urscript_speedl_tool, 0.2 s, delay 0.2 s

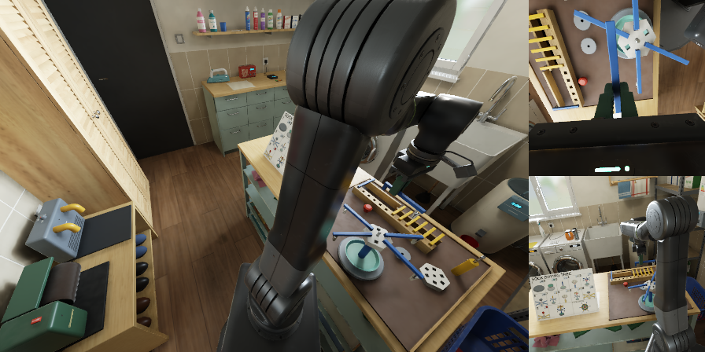R 385 391 366, 0 100 1, -91 0 -41, 9. Base. Camera 712, 0 68 74, 100 0 0

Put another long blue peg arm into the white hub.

speedl(in_tool([0.162, 0.093, 0.104, 0.00, -0.01, 1.54]), a=5)
rq_move(255)
set_base([0.000, 0.000, 0.00])
